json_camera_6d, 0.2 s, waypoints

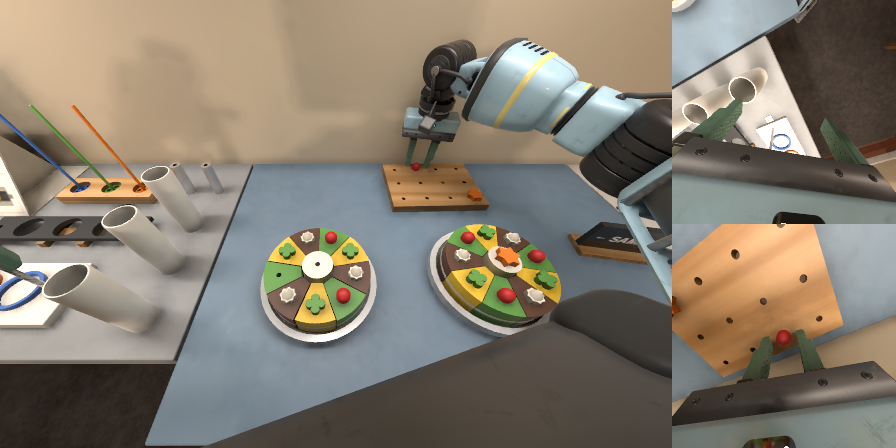R 209 -160 575, 0 64 77, -97 -17 14, 35. L -363 69 187, 1 65 76, -62 60 -51, 110. Base. Head -16 50. Camera 382, 0 -64 -77
{"right": {"position": [0.209, -0.160, 0.575], "rotation": [-0.226, 0.750, -0.622, -0.974, -0.174, 0.145], "gripper": 0.035}, "left": {"position": [-0.363, 0.069, 0.187], "rotation": [0.785, 0.469, -0.405, -0.620, 0.600, -0.506], "gripper": 0.110}, "base": [0.000, 0.000, 0.000], "head": [-0.281, 0.871]}

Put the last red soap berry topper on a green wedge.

{"right": {"position": [0.209, -0.154, 0.582], "rotation": [-0.226, 0.750, -0.621, -0.974, -0.174, 0.145], "gripper": 0.016}, "left": {"position": [-0.363, 0.069, 0.187], "rotation": [0.785, 0.469, -0.405, -0.619, 0.600, -0.506], "gripper": 0.110}, "base": [0.000, 0.000, 0.000], "head": [-0.281, 0.871]}
